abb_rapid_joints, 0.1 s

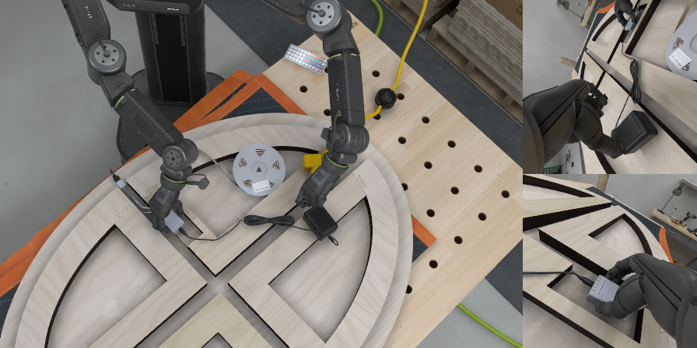R joints 83 -19 -100 30 -128 68 -73, 678 103 52, 21 21 -96, 76 -64 3, 35, tips 11 15 104, 20 62 105, 5 62 105, -9 36 47, -18 35 42. L joints 119 54 -142 58 -28 48 100, 629 456 154, 23 18 -96, -62 79 0, 29, tips 13 -10 91, 13 -68 92, 5 -36 62, -9 -34 55, -18 -33 50. Torso joints 766. Camera 1196 257 1643, -39 4 -92, -5 100 6
T_ROB_R: MoveAbsJ [82.7,-19.4,-100.4,29.6,-128.3,68.5,-73.0], vmax, fine, tool0;
T_ROB_R: g_MoveTo 34.7;
T_ROB_R: Set_thumb [11.4,14.8,104.4];
T_ROB_R: Set_index [19.9,62.2,105.2];
T_ROB_R: Set_middle [5.4,62.0,105.3];
T_ROB_R: Set_ring [-8.8,36.0,47.2];
T_ROB_R: Set_little [-18.4,35.4,42.4];
T_ROB_L: MoveAbsJ [119.2,53.8,-142.0,58.2,-28.2,47.5,99.7], vmax, fine, tool0;
T_ROB_L: g_MoveTo 29.3;
T_ROB_L: Set_thumb [12.8,-10.2,90.6];
T_ROB_L: Set_index [12.9,-67.8,91.7];
T_ROB_L: Set_middle [5.4,-36.4,62.5];
T_ROB_L: Set_ring [-8.7,-33.7,55.3];
T_ROB_L: Set_little [-18.1,-32.6,49.9];
Set_torso [766.0];

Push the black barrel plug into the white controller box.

T_ROB_R: MoveAbsJ [82.6,-19.3,-100.4,29.5,-128.3,68.3,-73.1], vmax, fine, tool0;
T_ROB_R: g_MoveTo 36.0;
T_ROB_R: Set_thumb [11.5,14.1,104.4];
T_ROB_R: Set_index [19.7,63.0,105.2];
T_ROB_R: Set_middle [5.2,62.8,105.1];
T_ROB_R: Set_ring [-9.0,36.2,47.2];
T_ROB_R: Set_little [-18.1,35.4,42.2];
T_ROB_L: g_MoveTo 29.1;
T_ROB_L: Set_thumb [12.7,-10.1,90.5];
T_ROB_L: Set_index [12.7,-67.9,91.7];
T_ROB_L: Set_middle [5.4,-36.4,62.6];
T_ROB_L: Set_ring [-8.8,-34.5,54.5];
T_ROB_L: Set_little [-17.9,-32.6,50.0];
